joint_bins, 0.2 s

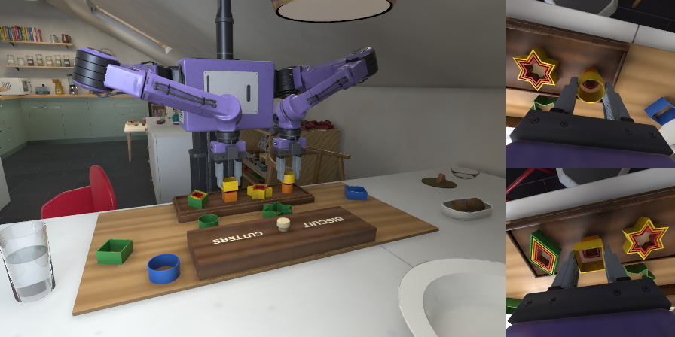R joints 99 38 68 128 60 86 -114, 345 -84 87, 0 0 -100, 1 100 0, 43. L joints 111 40 56 130 68 76 -116, 349 116 86, 0 0 -100, 1 100 0, 44. Torso joints 706. Base. Camera 1150 -332 366, -89 36 -27, 37 93 1

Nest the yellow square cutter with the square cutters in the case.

128 128 128 128 128 128 128 110 128 128 128 128 128 128 128 113 128 128 128 128
